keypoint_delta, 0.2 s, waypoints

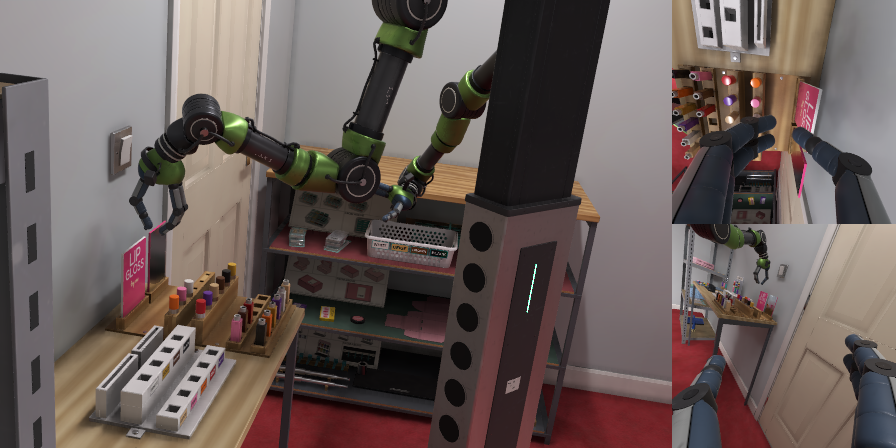R 163 591 2065, -77 -1 -63, -57 -43 70, 126, tips 0 -75 146, 12 74 147, -12 74 147. L -307 489 1402, -6 100 1, -99 -6 16, 18, tips 0 18 146, 12 -17 147, -12 -17 147. Base. Camera 705, 3 31 95, 100 -10 0

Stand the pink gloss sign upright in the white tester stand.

R499499501502502500500502498i500500500m500500500 L475507507504501499495500499t500500500i500500499m500500499 B500500500
